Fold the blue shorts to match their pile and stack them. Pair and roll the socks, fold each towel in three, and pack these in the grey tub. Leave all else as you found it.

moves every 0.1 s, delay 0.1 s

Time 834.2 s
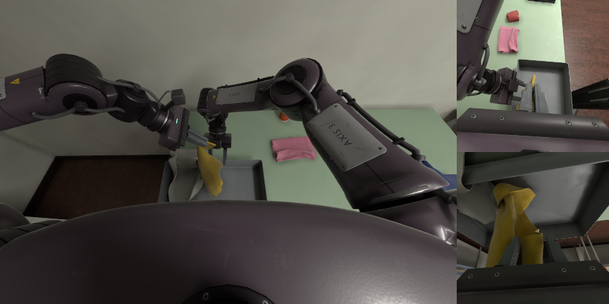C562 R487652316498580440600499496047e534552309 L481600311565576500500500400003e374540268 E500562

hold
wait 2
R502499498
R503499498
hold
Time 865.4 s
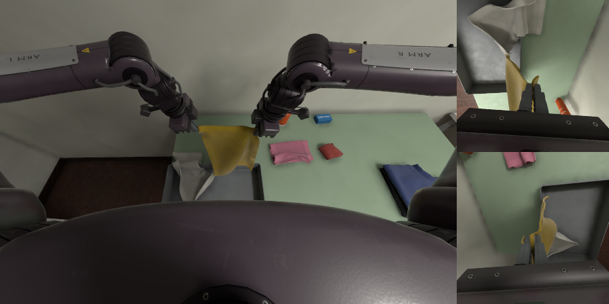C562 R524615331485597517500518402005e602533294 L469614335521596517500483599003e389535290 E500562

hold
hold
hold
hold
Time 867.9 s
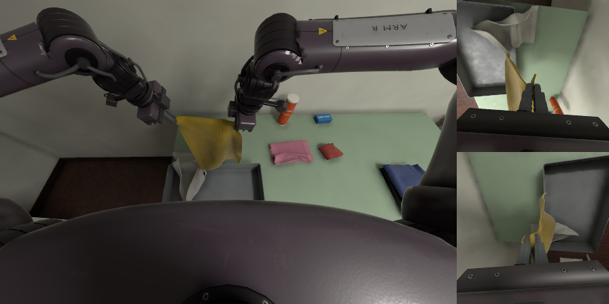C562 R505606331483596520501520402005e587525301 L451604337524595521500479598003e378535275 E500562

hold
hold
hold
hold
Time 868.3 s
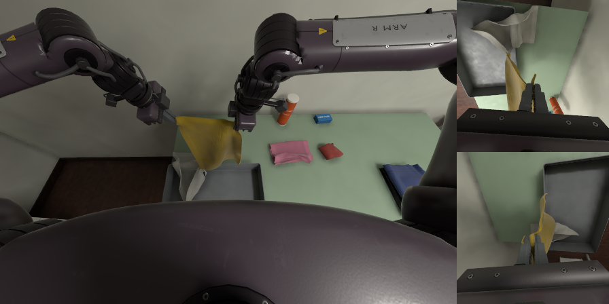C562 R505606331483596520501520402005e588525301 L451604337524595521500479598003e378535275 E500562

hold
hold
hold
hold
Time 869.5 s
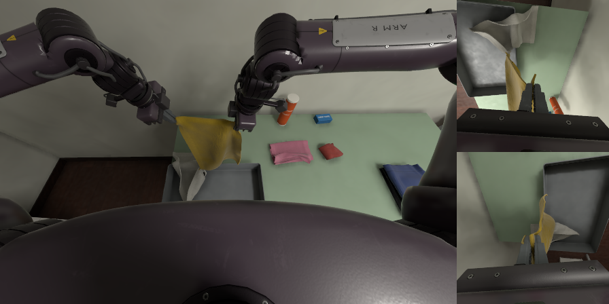C562 R505606331483596520501520402005e588525301 L451604337524595521500479598003e378535275 E500562

hold
hold
hold
hold
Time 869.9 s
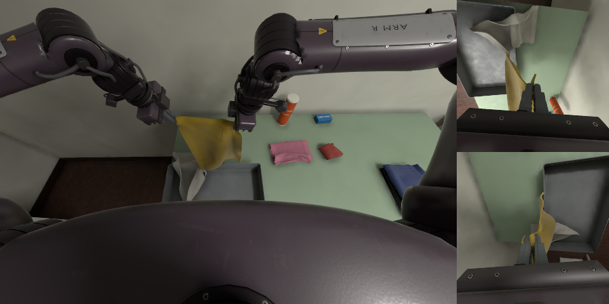C562 R505606331483596520501520402005e588525301 L451604337524595521500479598003e378535275 E500562

hold
hold
hold
hold
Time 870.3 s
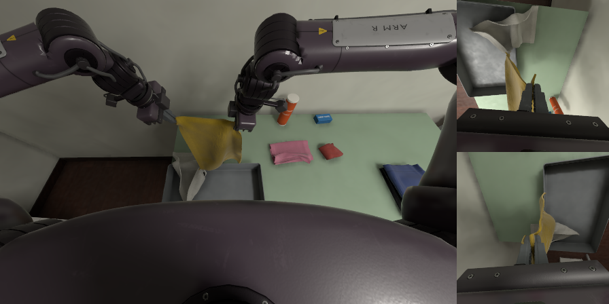C562 R505606331483596520501520402005e588525301 L451604337524595521500479598003e378535275 E500562

hold
hold
R502500499 L501500499
R504504498 L504504499500500500500
R507509496 L507510498499500500500
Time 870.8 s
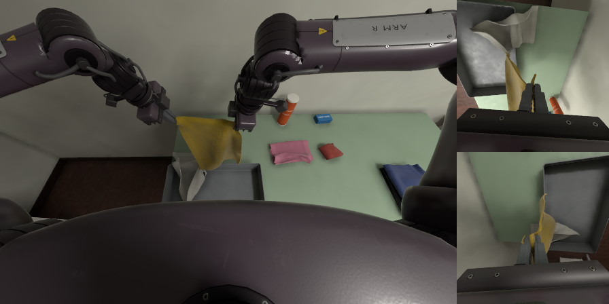C562 R505606331483596520501521402005e588525301 L451605337524595521500479598003e378536275 E500562

R510514494500500499500 L510515498499500501500
R512517492499500499500 L512518497499499502500
R513518491499501499500 L513518496e511501515
R513517491 L513518496499500501500e510500514
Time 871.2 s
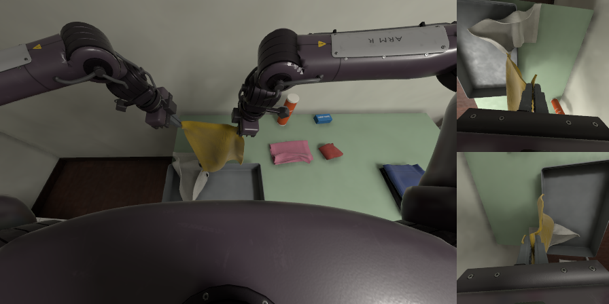C562 R509613329484597519501519402005e591529301 L455612336523596519499481598003e381537280 E500562

R512516490500500499500 L512517495499500501500
R512514489499500499500 L512516494499500501500
R513513488499500498500 L513516492499500501500
R513512488 L512515491
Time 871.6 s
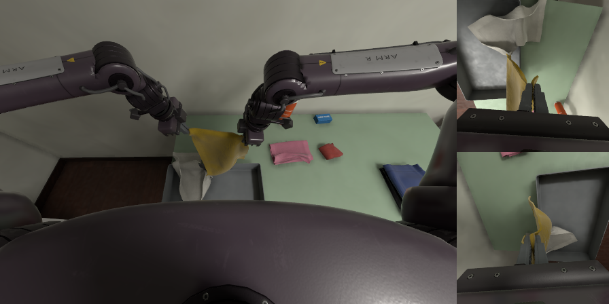C562 R514620325486597518500518402005e594532300 L461620334521596517500483599003e385538285 E500562

R513511487500501498500 L513514488500499502500
R513511486 L513513486
R512510485501500498500e506501497 L512512484501500502500
R511509486 L510512483
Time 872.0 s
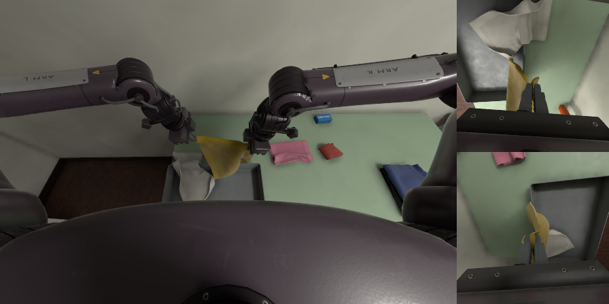C562 R520626319489598517500518402005e597534298 L466627329519597517499483599003e388540290 E500562

R508509485 L508511482500500501500
R506509485 L506510481
R506509485 L505509480
R506509484 L505510479
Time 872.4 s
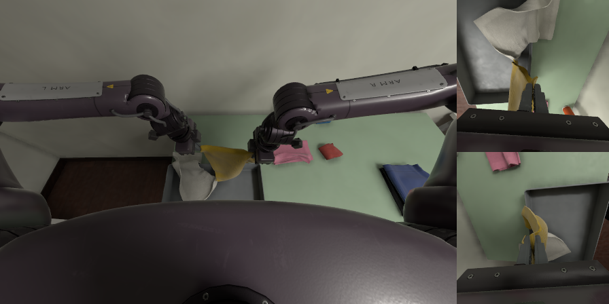C562 R523630314489598518501518402005e599537297 L469632322517597517500483599003e389543291 E500562

R505509485 L505510479
R506509486500500500500 L506510479e504503504
R506510485 L506510480
R506511485499500500500 L506510481499500501500
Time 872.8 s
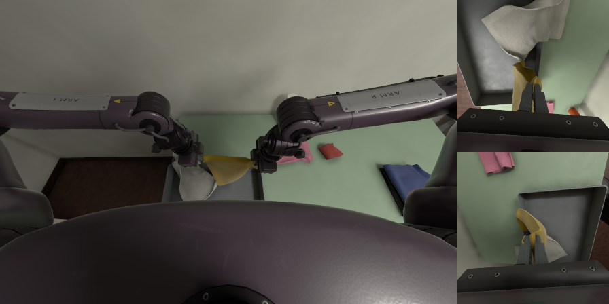C562 R526635308490598518501518402005e601540296 L471636313517597517500483598003e390545293 E500562

R506512486 L506512480
R506513486499500499500 L506513480498499502500
R506513486498500499500 L506513482498499502500
R506514487498500499500e500506501 L506513483
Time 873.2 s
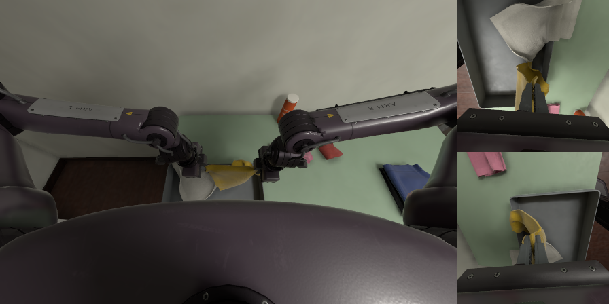C562 R528640302490598516501516401005e603543295 L474642305515598515499485599003e395549297 E500562

R506515487498501499500 L506514483499500501500
R506516487 L506515483498500501500
R506517488499500499500 L506516485498500500500
R506517489498500499500 L506516486498500500500
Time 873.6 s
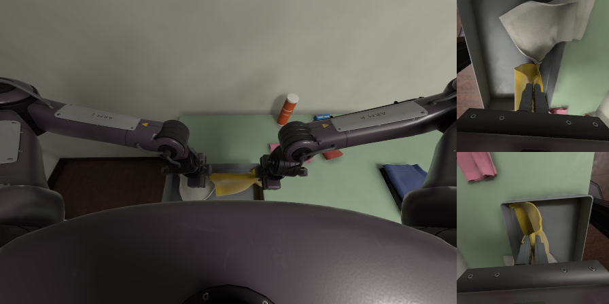C562 R531648296492599513500513401005e603547295 L477649298514598512500488599003e399554300 E500562

R504513491 L504513489
R503509493 L503509492499500499500
R501505496500500500500 L501504496
R500501498
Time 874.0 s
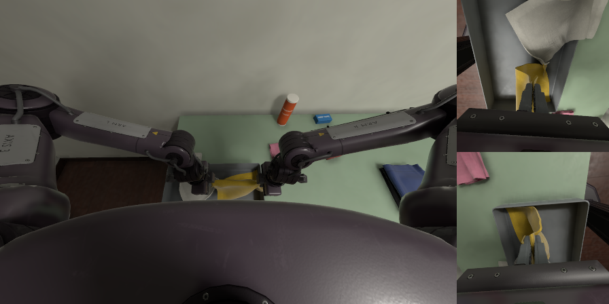C562 R533653293493599511500511401005e603550294 L478654294514598510500490599003e400557300 E500562

hold
hold
hold
hold
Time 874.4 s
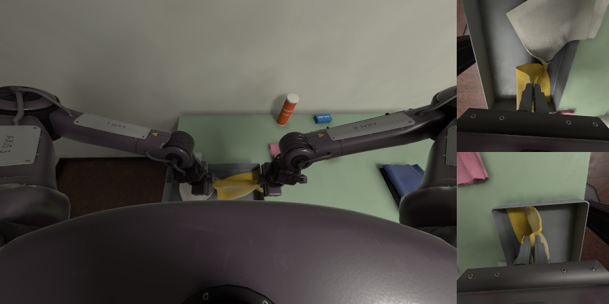C562 R533653293493599511500511401005e604550294 L478654294515598510500490599003e401557300 E500562

hold
R499500499 L501500499
hold
R499499499 L500499499
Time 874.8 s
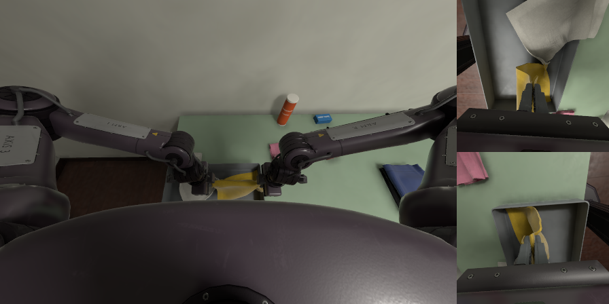C562 R532653293493599511500511401005e603551295 L479654295515598510500490599003e401557300 E500562

hold
hold
hold
hold
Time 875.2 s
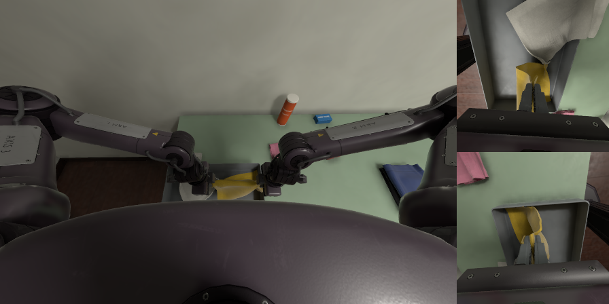C562 R532653293493599511500511401005e603550295 L479654295515598510500490599003e401557300 E500562

hold
hold
hold
hold
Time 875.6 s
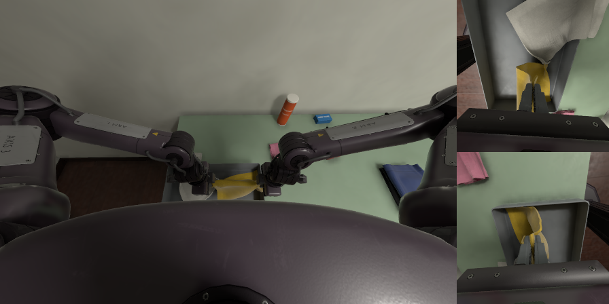C562 R532653293493599511500511401005e603550295 L479654295515598510500490599003e401557300 E500562

hold
hold
B498500500
B489504500
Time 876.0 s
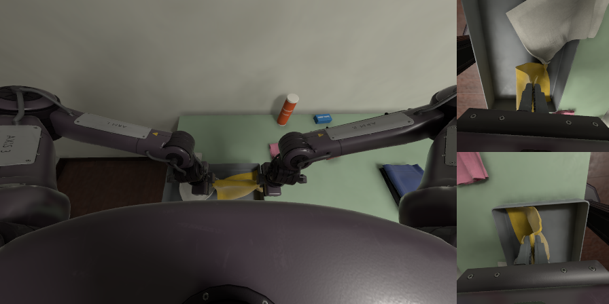C562 R532653293493599511500511401005e603550294 L479654294515598510500490599003e401557300 E500562

B474509500
R499498495500500499500 B460513501
L497498492501500500500 B451516501
B448518501
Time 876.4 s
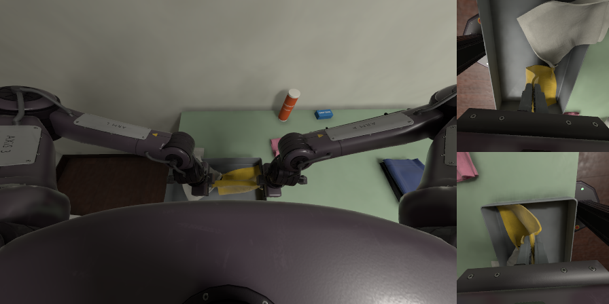C562 R532653292493599511501511401005e602550293 L478654293514598510500490599003e400557298 E500562

B450518501
B458515501
B469510501
B484505501
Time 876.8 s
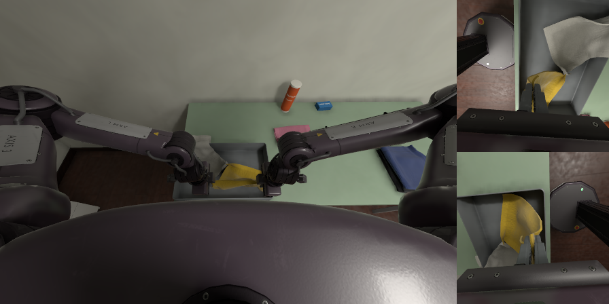C562 R533653295494599511500511401005e604551298 L479654296515598511500489599003e402558303 E500562

hold
R502501503
hold
hold
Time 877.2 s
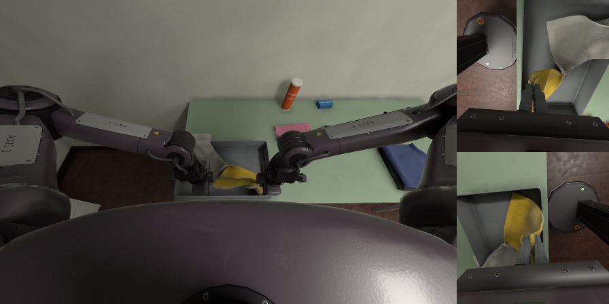C562 R532654294493599510500510401005e602550294 L479654295514599510500490600003e401557300 E500562

hold
hold
hold
hold
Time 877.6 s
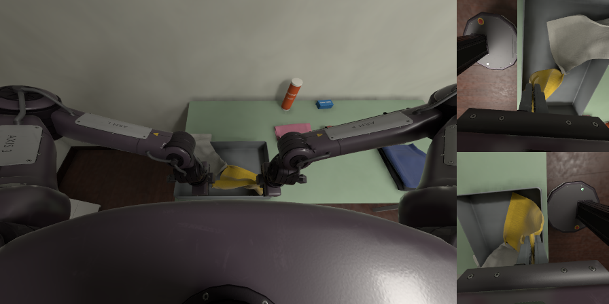C562 R532653294493599511501511401005e603551296 L479654295514598511500489599003e401557301 E500562

hold
hold
hold
hold
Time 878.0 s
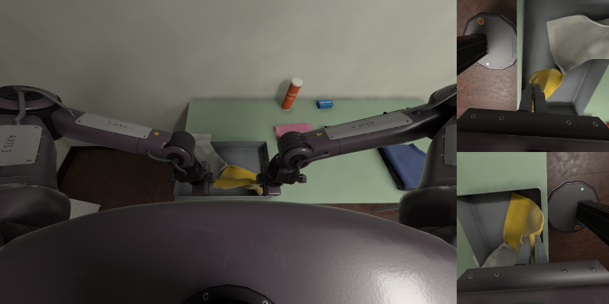C562 R532653293493599511500511401005e603550295 L479654295514598510500490599003e401557300 E500562

hold
hold
hold
R497495500500499500500 L498500495499499500500
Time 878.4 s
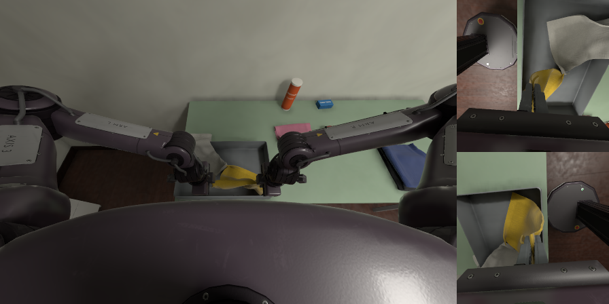C562 R532653294493599511501511401005e603550295 L479654295514598510500490599003e401557301 E500562

R493490500500497500500 L495500491499497501500
R488485501499495501500 L492501487499495501500
R486483501499494501500 L491502485498494501500
R484483501499494501500 L490503484498493501500
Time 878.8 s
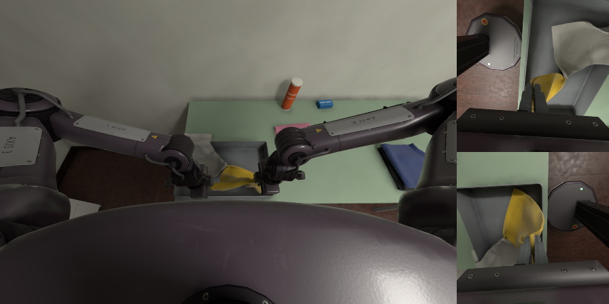C562 R528648294491599510507510401005e600547297 L476655290512599509493492599003e400559300 E500562

R483485501498493501500 L489504484497493501500
R482487501498493501500 L488504485497494501500
R482490501498493501500 L488504486498493501500
R482494500498493501500 L488504486498493501500
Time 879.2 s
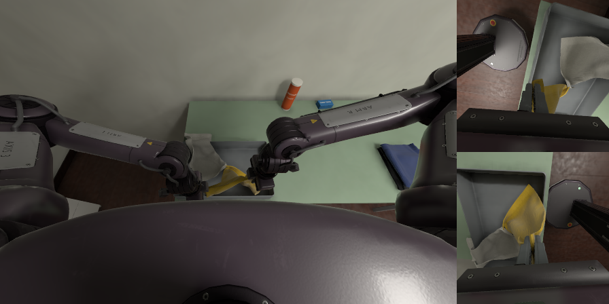C562 R520642295489599506517507402005e595545301 L471656284510599506483495598003e397560297 E500562

R482497499498493502500 L488504486497493501500
R481498499498493502500e486498508 L488505487497492500500
R481498498498492502500 L488505487497492500500
R480499498498492502500 L487506487497493499500
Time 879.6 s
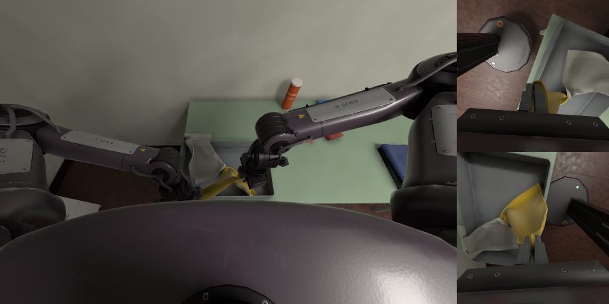C562 R512642295487599501527505404005e588545305 L466659278509600503472499596003e392562292 E500562

R479500497497492502500 L486507487497493499500
R479499498497492502500 L485507488497492498500
R479498498497492501500 L486507489496492498500
R483499498497493501500 L489506491497494499500
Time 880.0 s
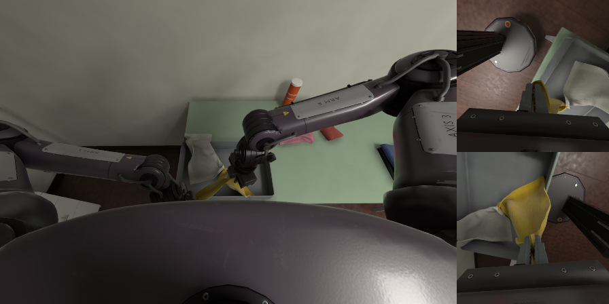C562 R503642295485599495538501408005e581546308 L459662274512599499462505592003e383562282 E500562

R489499498498495501500 L492504494498496499500
R496499499
L500500498500499500500
hold
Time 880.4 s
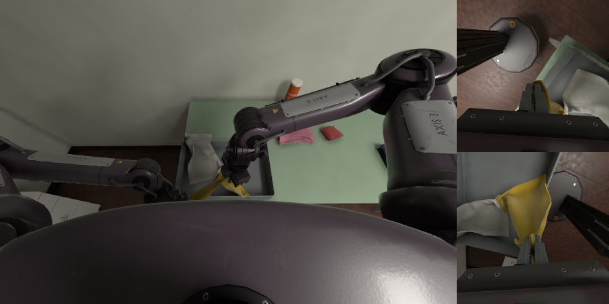C562 R500642295484599493542500409005e579547309 L457664272513599498458507591003e381562279 E500562

hold
hold
R500499498
hold
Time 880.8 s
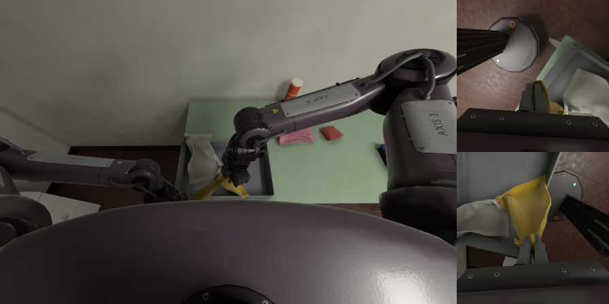C562 R500642295484599493542500409005e579547309 L457664272513599498458507591003e380562278 E500562

hold
hold
R504496500500501501500 L502496502
R506492502500502500500 L504491506500502501500
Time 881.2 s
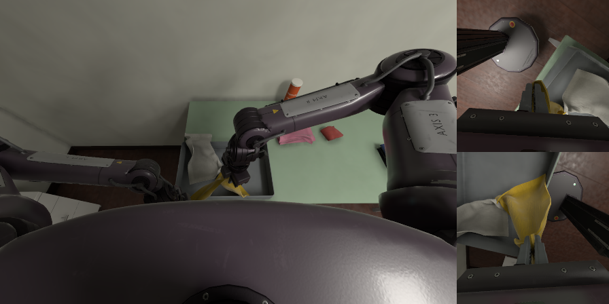C562 R500641295484598493541500409005e580546309 L457663273513599498458507591003e381562279 E500562

R509489504500502500500 L506486509501503501500
R511487505500503500500 L507483512501503500500
R512486506500504500500 L507483513501504500500
R511486505499504500500e513488494 L507483514501504500500
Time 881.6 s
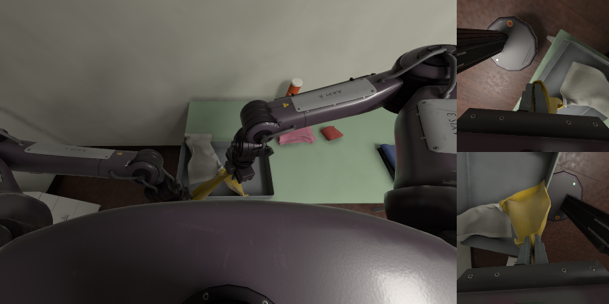C562 R504636297484599494537500407005e584543307 L460656278512599499463506593003e382559282 E500562

R511487506499504500500 L508484514502504500500
R512488507500504500500 L508484513502504500500
R512488508500504500500 L508485514501504500500
R512489508500504500500 L508486514501504500500
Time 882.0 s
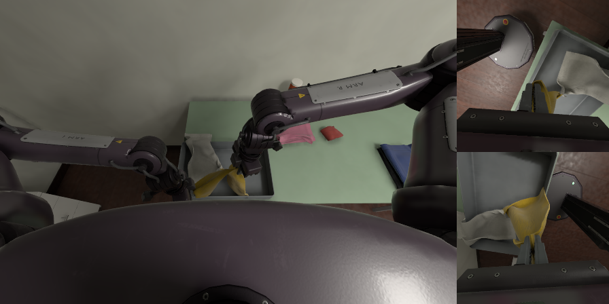C562 R509631301484598494531499405005e590539303 L463650285512599500469504595003e385555286 E500562

R513490509500504500500 L509486514501504500500
R513491508500505500500 L509487515502504500500
R513492509501505500500 L509488515502504500500
R513494510501504500500 L510489514502504499500
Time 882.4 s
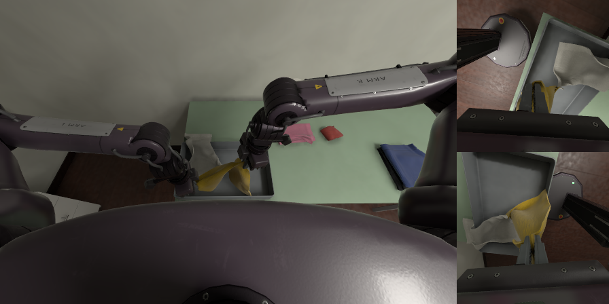C562 R514627305483598496525500403005e596537300 L466644292513599502475502597003e388552290 E500562

R513495510500504500500 L510490514501504499500
R513496510500505500500 L509490516501504500500
R514496512501505500500 L510490516502505500500
R515497515501505500500 L511490517502506500500
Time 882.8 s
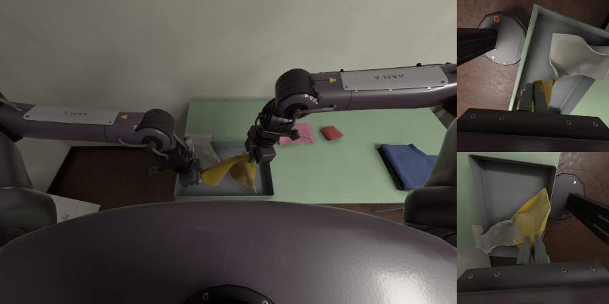C562 R520625310483599497518500402005e601537296 L471640299514599503481500598003e391550294 E500562

R515497517501506500500 L512491518502506499500e510492510
R515497518501506500500 L513491519502506499500
R515497519502506500500 L512491520502506499500
R516497520502506500500e505496494 L513491520502505499500
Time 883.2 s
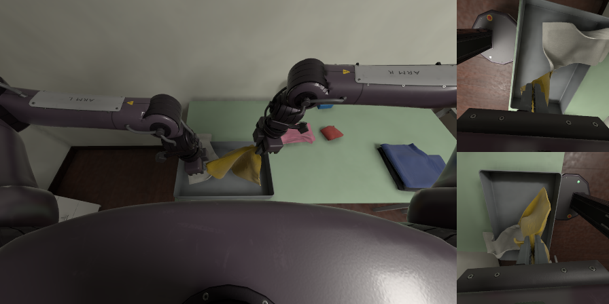C562 R526624319483599500510502401005e605537292 L476635308515599504490497599003e395546297 E500562

R516498518502506499500 L513492518502505499500
R515498517502506499500 L513493517502505500500
R515498515502505499500 L512494516502505499500
R514498512503504499500 L512495515502504499500
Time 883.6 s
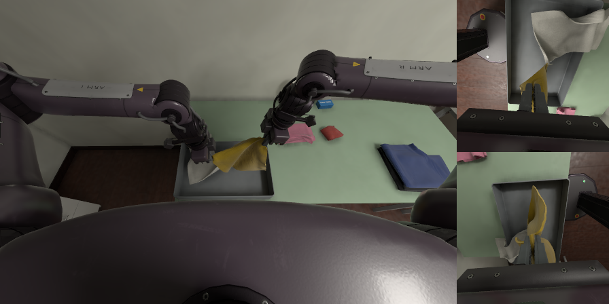C562 R533623327484599504502504400005e607536290 L482632316516599505498495600003e400544301 E500562

R513499507503503499500 L511497512502502499500
R512500502502501498500 L510499509502501499500
R512505497502501498500 L510501507502501500500
R511511492503501498500 L509504505502501500500
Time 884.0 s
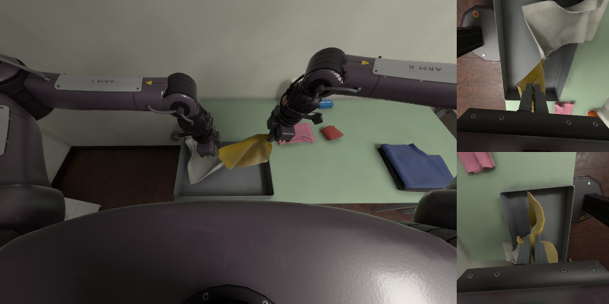C562 R539624329487599508500508400005e610536287 L487632321517598507500493600003e405544303 E500562

R510516488503500498500 L509507504503500500500
R508518485502500498500 L508508502
R507516484 L506509498
R506514483501501499500 L504510494501500500500e508504505
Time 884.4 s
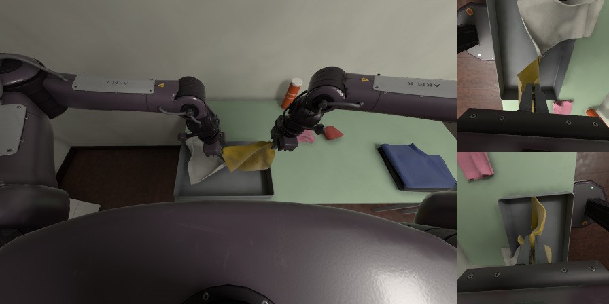C562 R543632323489599510500510401005e613540284 L490636322517598510500490600003e408547305 E500562

R504512483 L504511489501500501500e508504505
R503512481500500499500 L503511486e506505504
R503512481 L503511485
R503512482500500499500 L503512485500500501500
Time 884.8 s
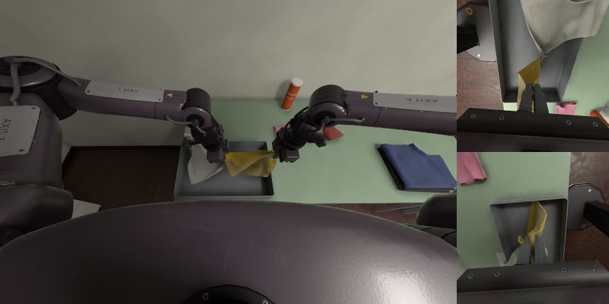C562 R545638316490599511500511401005e615543281 L492641317516598510500489599003e411548307 E500562

R503514484e500503500 L503512486
R503515485500501499500e501504499 L503512488500500501500
R503516485e501507500 L503512489
R503517486499500499500 L502512489499500501500
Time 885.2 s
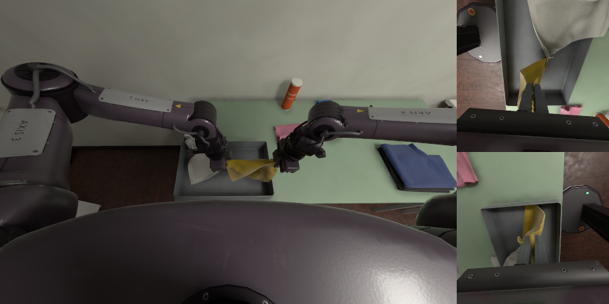C562 R547645309492599510499510401005e616545280 L494647312514598510500490599003e415552308 E500562

R502517487499500498500 L502511490499500501500
R501517488 L502511490499500501500
R501513490500500499500 L501509492500500501500
R501509493500500499500 L500506494500500501500
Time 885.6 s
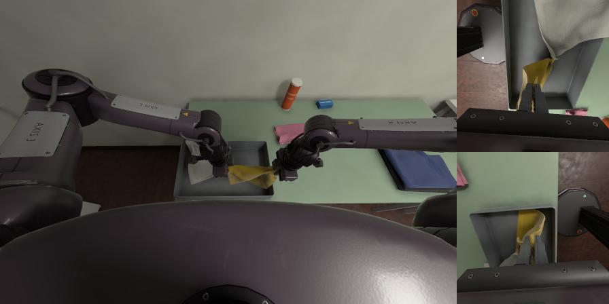C562 R548652305494599509500509400005e615548281 L495652308513599509500491600003e418555309 E500562

R500504496 L500503496
hold
hold
hold
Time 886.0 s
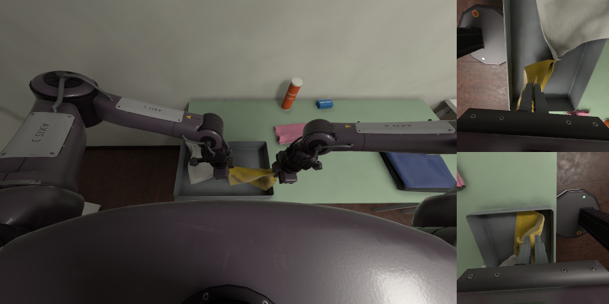C562 R548653304495599509500509400005e615549281 L495653308512599508500492600003e418556309 E500562

hold
R498499498 L498499499
L497499499
R498499499
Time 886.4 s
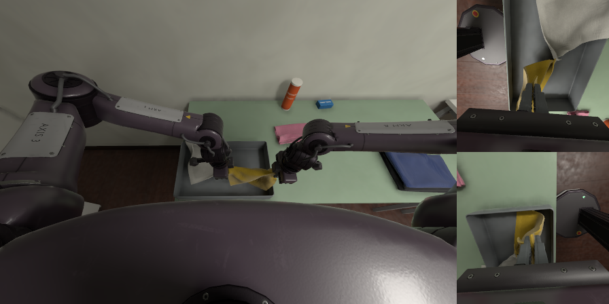C562 R548653304495599509500509400005e615549281 L495652308512599508500492600003e418556309 E500562

hold
hold
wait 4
R498501497500502500500 L498499499500502500500
R497502495500504500500 L498498499500504501500
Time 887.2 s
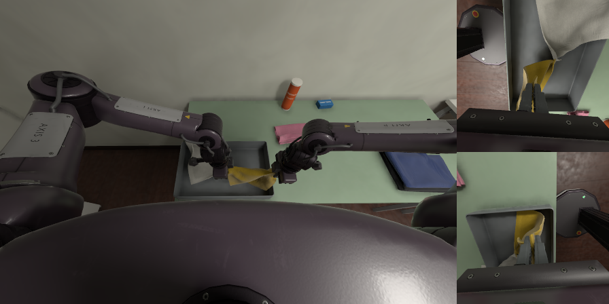C562 R547653304495599509499509400005e615549282 L494652308512599508501492600003e418556309 E500562

R497504494500506499500 L497498500500505501500
R496505493499507499500 L496498500499506501500
R496505492499507499500 L495498500499507500500
R496505493499507499500 L496497500500507500500
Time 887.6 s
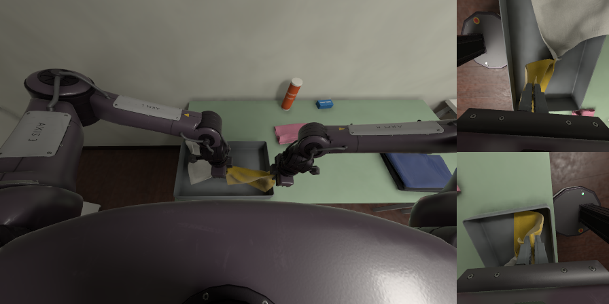C562 R546656301497600508490508401005e613551284 L493652308512599506510493599003e417555309 E500562

R496504494499506499500 L497497500500506501500
R497502495500504500500 L497498500500504501500
hold
hold
